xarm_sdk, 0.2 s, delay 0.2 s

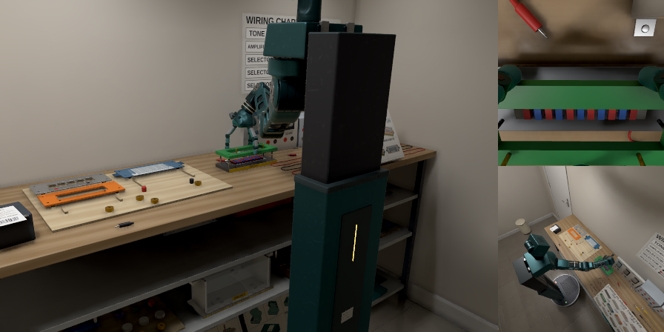R 591 -227 73, 1 0 -100, -50 -86 0, 126, tips 0 -70 154, 59 34 154, -67 39 152. Base. Camera -742 779 503, 76 -59 -29, -61 -79 2
arm.set_servo_cartesian([591.0, -227.4, 72.7, -179.9, -0.3, -30.2])
arm.set_gripper_position(727)
arm.move_thumb(0.0, -69.7, 154.3)
arm.move_index(58.5, 33.8, 153.9)
arm.move_middle(-66.9, 38.6, 152.2)
base.move(0.0, 0.0, 0.0)

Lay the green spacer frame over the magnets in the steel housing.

arm.set_servo_cartesian([590.3, -227.7, 69.3, -180.0, -0.3, -30.2])
arm.set_gripper_position(644)
arm.move_thumb(0.0, -64.2, 155.7)
arm.move_index(47.8, 27.3, 155.2)
arm.move_middle(-48.4, 27.3, 155.6)
